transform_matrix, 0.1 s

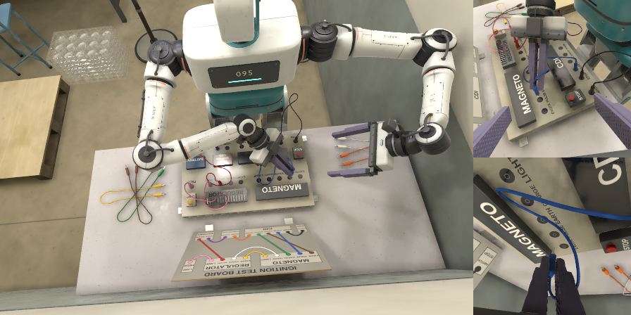R 359 132 99, 39 56 -73, -82 57 0, 9. L 355 265 216, -20 -68 -70, -96 28 0, 125. Base. Camera 653 -1 1017, -37 -6 -93, 6 99 -9
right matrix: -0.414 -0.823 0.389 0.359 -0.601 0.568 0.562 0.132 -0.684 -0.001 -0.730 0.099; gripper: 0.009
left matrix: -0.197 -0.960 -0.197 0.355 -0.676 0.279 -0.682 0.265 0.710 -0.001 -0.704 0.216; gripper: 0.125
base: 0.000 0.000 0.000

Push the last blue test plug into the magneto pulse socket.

right matrix: -0.414 -0.823 0.389 0.358 -0.601 0.568 0.562 0.131 -0.684 -0.001 -0.730 0.093; gripper: 0.000
left matrix: -0.197 -0.960 -0.198 0.355 -0.676 0.279 -0.682 0.265 0.710 -0.001 -0.704 0.216
